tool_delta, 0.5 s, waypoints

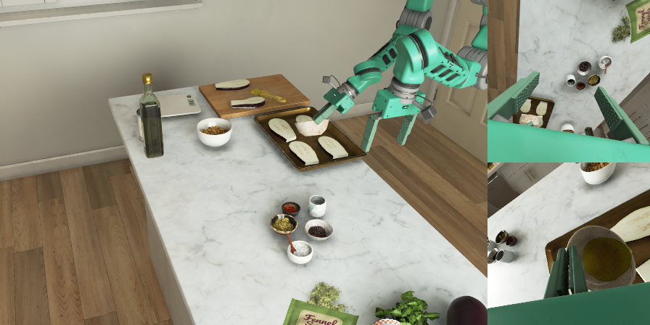R 249 840 1532, -72 62 -30, -23 19 95, 6. L 359 654 1104, -13 99 4, -89 -9 -45, 104. Base. Camera 960, 1 55 84, 100 -2 0

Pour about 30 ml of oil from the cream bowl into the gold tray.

R507507494511500513495 L500500500 B500500500
